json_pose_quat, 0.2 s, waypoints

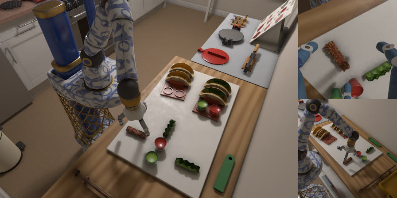R 407 -115 88, -3 20 -98, 79 60 10, 129, tips 0 -73 147, 62 36 147, -62 36 147. Base. Camera 715 -507 785, -36 56 -74, 84 55 1
{"arm": {"position": [0.407, -0.115, 0.088], "rotation": [0.059, -0.439, -0.893, -0.084], "gripper": 0.129, "thumb": [0.000, -0.073, 0.147], "index": [0.062, 0.036, 0.147], "middle": [-0.062, 0.036, 0.147]}, "base": [0.000, 0.000, 0.000]}

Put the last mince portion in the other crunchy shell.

{"arm": {"position": [0.405, -0.104, 0.044], "rotation": [0.058, -0.443, -0.891, -0.079], "gripper": 0.130, "index": [0.063, 0.036, 0.147], "middle": [-0.063, 0.036, 0.146]}}
